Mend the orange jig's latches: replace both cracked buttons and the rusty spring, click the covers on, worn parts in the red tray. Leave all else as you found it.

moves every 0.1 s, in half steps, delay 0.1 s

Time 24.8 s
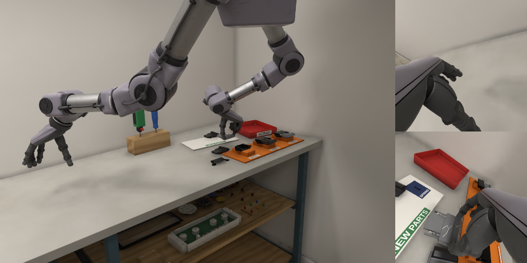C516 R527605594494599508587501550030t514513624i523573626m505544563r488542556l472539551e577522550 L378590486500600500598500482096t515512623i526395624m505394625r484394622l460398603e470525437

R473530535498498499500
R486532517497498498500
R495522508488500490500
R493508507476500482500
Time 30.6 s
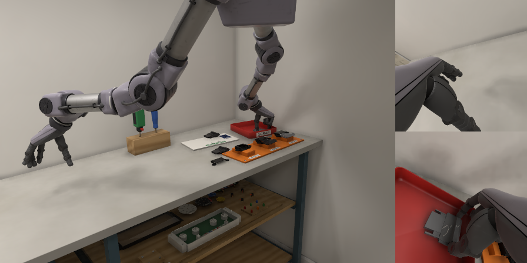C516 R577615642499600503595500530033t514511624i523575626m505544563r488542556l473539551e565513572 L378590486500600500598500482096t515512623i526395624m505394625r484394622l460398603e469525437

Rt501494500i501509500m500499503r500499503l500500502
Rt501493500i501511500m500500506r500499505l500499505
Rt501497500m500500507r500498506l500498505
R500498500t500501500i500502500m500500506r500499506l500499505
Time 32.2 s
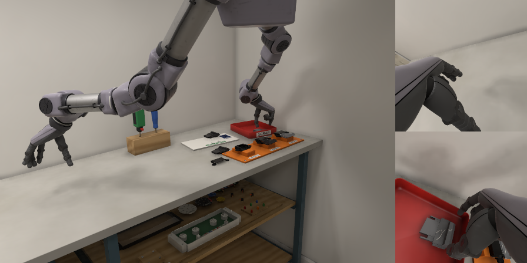C516 R577608642499600503595500530040t515508625i524584626m505544574r489540566l473538559e573503576 L378590486500600500598500482096t515512623i526395624m505394625r484394622l460398603e469525437

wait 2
R500496500 L500496500
R500484500e500482500 L500482500e500482500
R502466501e500466500 L500466500e500464500
R500452500e502452504 L499452502e500456500
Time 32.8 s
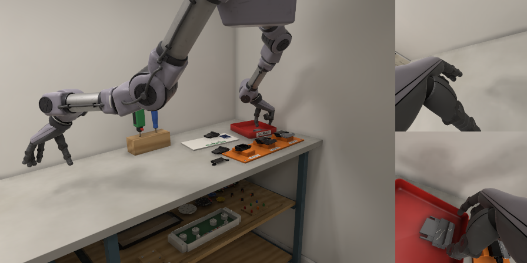C516 R577606642499600503595500530040t515508625i524584626m505544574r489540566l473538559e573501576 L378588486500600500598500482096t515512623i526395624m505394625r484394622l460398603e470524437

R500448500e506442506 L500448500e502458501
R500452500e504448505 L500454500e502460501
R499458502e499458502 L500460500e500460500
R500468500e496470495 L500468500e498458499
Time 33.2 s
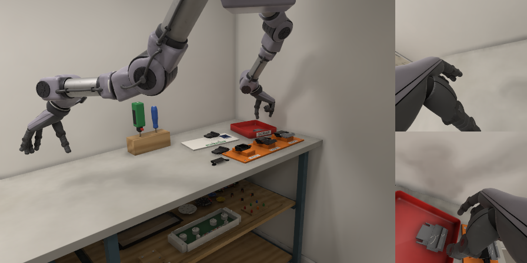C516 R577596642499600503595500530040t515508625i524584626m505544574r489540566l473538559e574490577 L378577486500600500598500482096t515512623i526395624m505394625r484394622l460398603e470515437

R500480500e492486490 L500478500e497464498
hold
hold
hold
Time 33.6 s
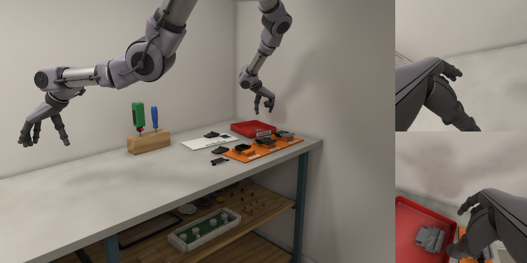C516 R577591642499600503595500530040t515508625i524584626m505544574r489540566l473538559e572486576 L378573486500600500598500482096t515512623i526395624m505394625r484394622l460398603e469508437

L500500500
R500500500
R487502491500494500500
R464504482500486500500
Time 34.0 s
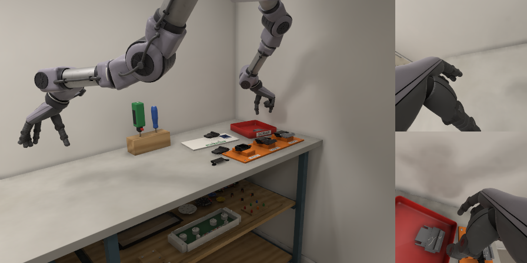C516 R577591642499600503595500530040t515508625i524584626m505544574r489540566l473538559e573486576 L378573486500600500598500482096t515512623i526395624m505394625r484394622l460398603e469508437

R439506470500476500500
R412506459499466502500
R395508453497456501500
R386508452498450499500
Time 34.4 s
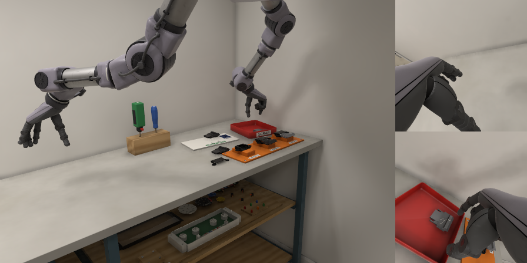C516 R561592635499600502587500550040t515509625i524584626m505544574r489540566l473538559e575486574 L378573486500600500598500482096t515512623i526395624m505394625r484394622l460398603e469508437

R382508450500446500500
R384508451500444500500
R383508453498440499500
R381508452498436499500
